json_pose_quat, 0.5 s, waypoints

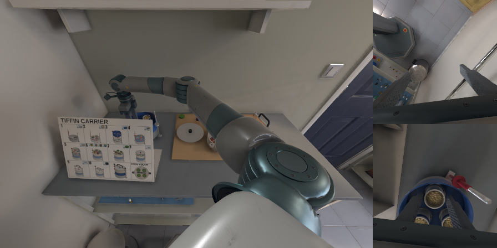R 753 -238 952, -1 -1 -100, 74 -68 0, 59. L 199 555 1193, 0 0 -100, 0 100 0, 128. Base. Head -45 41. Camera 114 -58 1463, 53 -53 -66, -70 -71 0
{"right": {"position": [0.753, -0.238, 0.952], "rotation": [0.001, 0.915, 0.403, -0.004], "gripper": 0.059}, "left": {"position": [0.199, 0.555, 1.193], "rotation": [0.001, 0.000, -1.000, 0.001], "gripper": 0.128}, "base": [0.000, 0.000, 0.000], "head": [-0.778, 0.722]}

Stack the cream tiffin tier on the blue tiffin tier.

{"right": {"position": [0.738, -0.247, 1.043], "rotation": [0.001, 0.915, 0.403, -0.002]}, "base": [0.000, 0.000, 0.001]}
